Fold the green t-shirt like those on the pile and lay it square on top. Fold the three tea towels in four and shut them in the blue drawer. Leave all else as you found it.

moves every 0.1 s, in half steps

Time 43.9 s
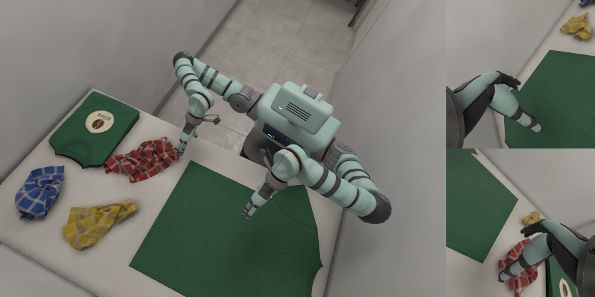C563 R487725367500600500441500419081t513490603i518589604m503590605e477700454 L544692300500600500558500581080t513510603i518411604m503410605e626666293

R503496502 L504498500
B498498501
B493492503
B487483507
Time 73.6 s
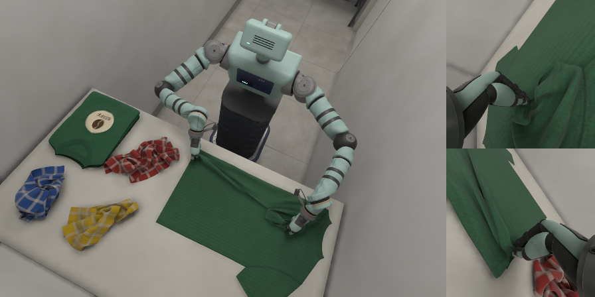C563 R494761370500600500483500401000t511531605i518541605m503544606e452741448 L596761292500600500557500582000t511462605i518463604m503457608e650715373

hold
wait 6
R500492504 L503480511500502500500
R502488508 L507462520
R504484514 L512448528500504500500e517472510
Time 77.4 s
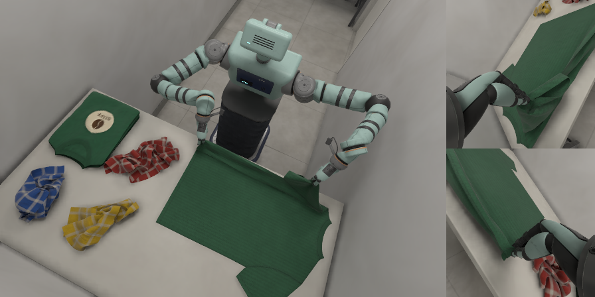C563 R501752385500600500483500401000t510531605i518541605m503544606e448734450 L614726332500600500570500572000t511462605i518463604m503456608e678690404

R490500481 L478514455500492500500
R490500481 L477518452500492500500
R491500483 L477520452498492499500
R490502485 L476522454498494499500
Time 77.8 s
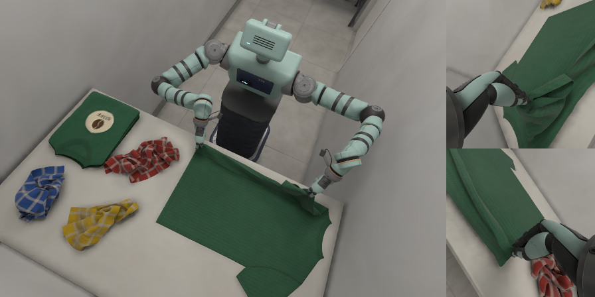C563 R499753380500600501483500401000t510531605i518541605m503544606e449735449 L609731321500600501565499576000t511462605i518463604m503456608e673696393

R490502485 L477524456497494501500e468520459
R492504486 L478528457497494501500
R494504487 L479532460498496499500
R494506490 L481538461500496500500
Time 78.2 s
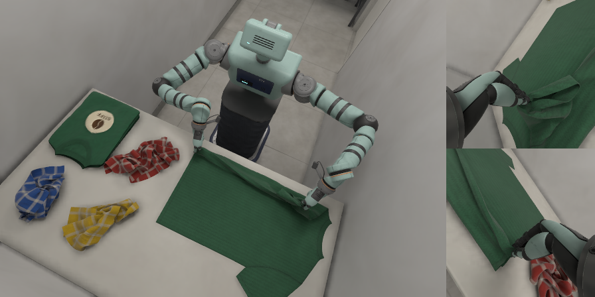C563 R497755376500600500483500401000t510531605i518540605m503544606e450736448 L604738311500600501563499578000t511462605i518463604m503456608e666700385

R494506490 L483538462500494500500
R493508489 L482538464
R493508492 L482540467497496501500
R493508492 L482542467497496501500
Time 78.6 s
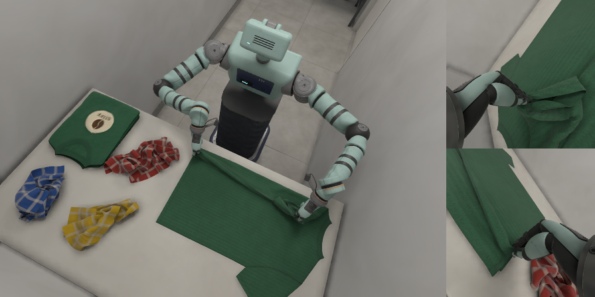C563 R495757374500600500483500401000t510531605i518540605m503544606e451738448 L600747302500600501560499580000t511462605i518463604m503456608e659706379

R494508490e509518496 L484542468498496499500
R496510491 L483542469498496499500
R495512493 L485544470
R496508495t508541475 L488534477497498501500
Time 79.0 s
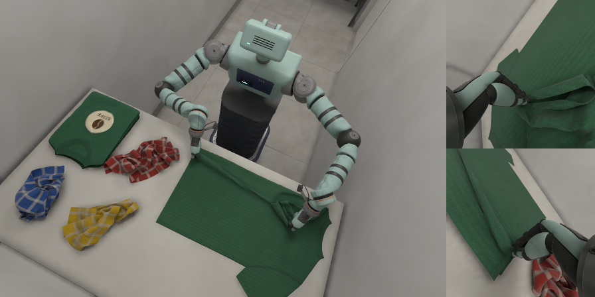C563 R494760371500600500483500401000t510531605i518540605m503544606e453741448 L597758295500600501558499582000t511462605i518463604m503456608e652713374

R497504498 L492522486
L496510495500498500500
R499498502
hold
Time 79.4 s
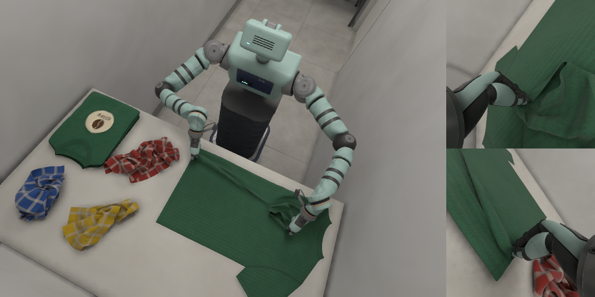C563 R494761370500600500483500401000t510531605i518540605m503544606e453742448 L596761292500600501557500582000t511462605i518463604m503456608e650715373

L500496504498500499500
hold
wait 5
R501496503t507536480i497480488m501488492 Lt506468481i497517489m502515490
Rt504516493i499498498m500500497 L499494502t503489494i500500499m501502496
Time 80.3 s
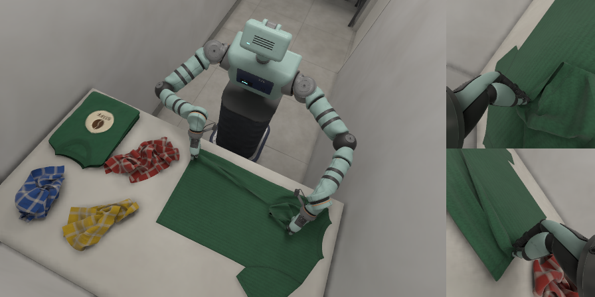C563 R494761370500600500483500401000t511531605i518540605m503544606e453742448 L596761292500600500557500582000t511462605i518463604m503456608e650715373

Rt502494499i500515501m500513500 Lt502513500i501482502m501488497
Rt502486499i500518501m500513499 Lt502521500i500479501m501486498
Rt502483500i500520500m500516500 Lt502524500m501485498
Rt501489500i500511499m500509499 Lt500515500i499490500m500491500
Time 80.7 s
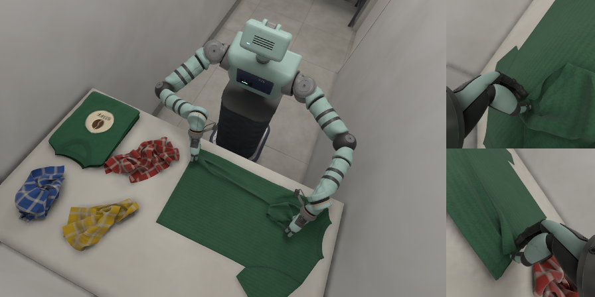C563 R494761370500600500483500401023t512522604i518557606m503557605e453742448 L596761292500600500557500582022t513477604i518443605m503442605e650715373

Rt500496500i500504499m500504500 Lt500505500m500497500
hold
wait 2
R499496502
R499494502
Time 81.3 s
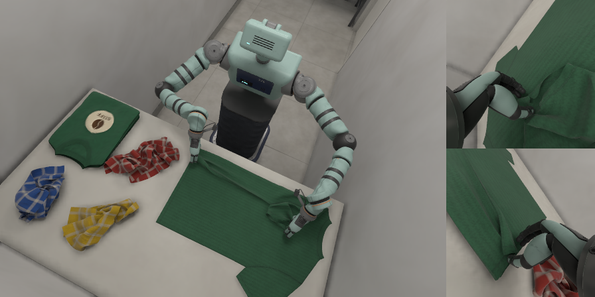C563 R494761370500600500483500401031t513517604i518561605m503561605e453742448 L596761292500600500557500582030t513482604i518439605m503439605e650715373

R499490502 L499490502
R499484502 L499482502
R498474499 L497472501
R497464498 L497462498
